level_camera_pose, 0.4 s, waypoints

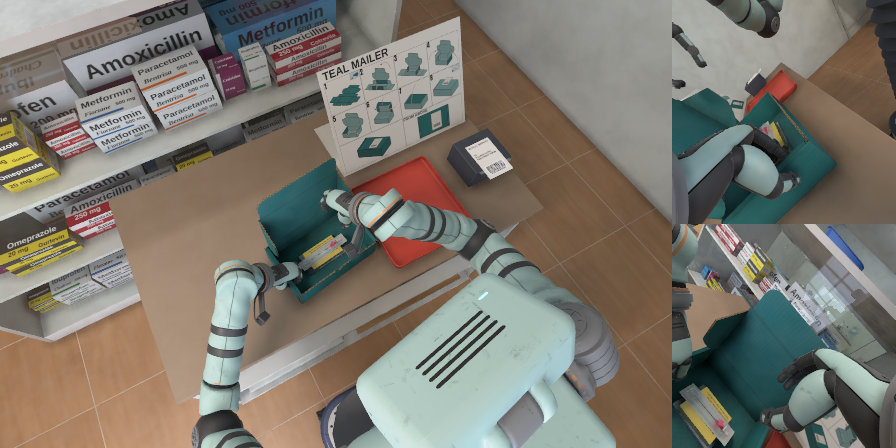R -1 780 384, -8 99 9, -67 -12 73, 36, tips 12 15 105, 17 64 106, 3 63 106. L -107 943 286, 3 100 2, -79 3 -62, 4, tips 13 -29 104, 18 -46 105, 4 -47 105. Base. Camera 1719, 0 91 42, 100 0 0
R500695346492599509433488573036t500500500i500500500m500500500 L473736322503600502421503438004t500500500i500500500m500500500 B500500500

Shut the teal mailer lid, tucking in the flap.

R497675357484597516431478569028t500504500i500496500m500497500 L473736322503600502421503438000t502483493i499509497m500507497
